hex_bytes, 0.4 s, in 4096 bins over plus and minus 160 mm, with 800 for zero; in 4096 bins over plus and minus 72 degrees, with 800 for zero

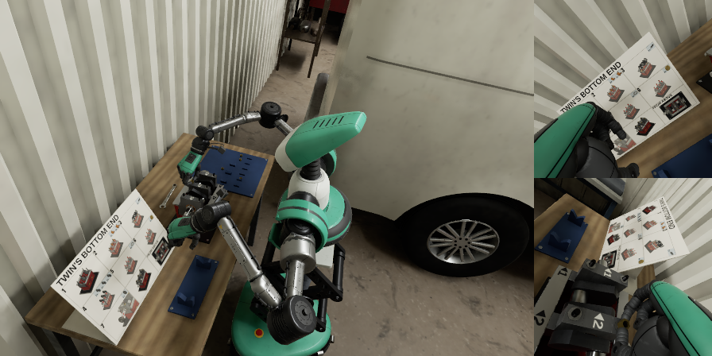R -187 935 1042, 1 100 1, -50 1 -87, 0, tips 17 35 105, 19 57 107, 7 44 68, -10 40 61, -21 40 55. L -140 830 645, 0 100 -1, 97 -1 -24, 22, tips 15 -21 124, 15 -73 125, 6 -43 74, -10 -40 66, -21 -39 60. Base. Camera 1112, 9 63 77, 99 -14 0

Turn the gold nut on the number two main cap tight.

7FE7EC805801804C27FFF8008008008008008008018017D98018077ED7FA7FF7E3800800800800800800C4B800800800800800800800800800800800800800800800800800800
